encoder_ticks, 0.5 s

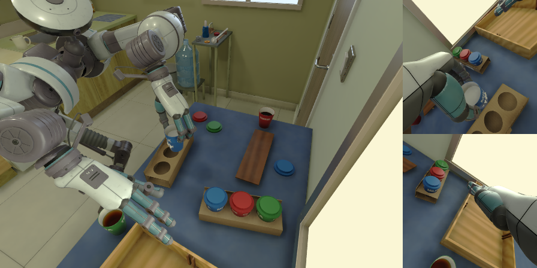R joints 55 139 -37 121 101 -29 43, 528 -623 169, 1 -1 -100, 90 -43 1, 35, tips 73 128 92, 37 177 120, 7 189 126. L joints 142 -1 -84 93 78 -76 57, 612 -354 187, -5 5 -100, -75 66 7, 54, tips 22 -20 153, 30 -95 154, 6 -95 154. Torso joints 283. Camera 725 -859 631, -4 74 -67, 100 3 -3
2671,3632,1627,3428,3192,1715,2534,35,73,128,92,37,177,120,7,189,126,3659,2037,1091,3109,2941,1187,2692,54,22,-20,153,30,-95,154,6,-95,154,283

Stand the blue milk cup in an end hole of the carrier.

2670,3632,1627,3429,3191,1716,2536,35,72,128,91,37,177,120,7,189,126,3682,1985,1041,3142,2933,1217,2798,40,22,-28,152,30,-89,154,6,-92,154,283
